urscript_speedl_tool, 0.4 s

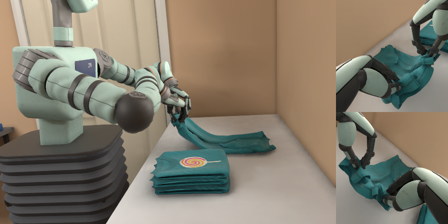R 8 262 968, -6 95 30, 99 3 10, 1, tips 14 33 104, 17 46 105, 5 47 105. L 25 262 1062, -14 95 -28, -93 -3 36, 0, tips 14 -35 104, 18 -47 105, 3 -47 104. Base. Camera 391, -2 23 97, 100 9 0

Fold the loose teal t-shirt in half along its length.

speedl(in_tool([0.026, 0.008, -0.057, 0.02, -0.01, 0.03]), a=5) # right
rq_move(255) # right
set_thumb([0.000, 0.000, 0.000]) # right
set_index([0.000, 0.000, 0.000]) # right
set_middle([0.000, 0.000, 0.000]) # right
speedl(in_tool([0.010, -0.005, -0.062, -0.03, -0.01, 0.01]), a=5) # left
rq_move(255) # left
set_thumb([0.000, 0.000, 0.000]) # left
set_index([0.000, 0.000, 0.000]) # left
set_middle([0.000, 0.000, 0.000]) # left
set_base([0.000, 0.000, 0.000])
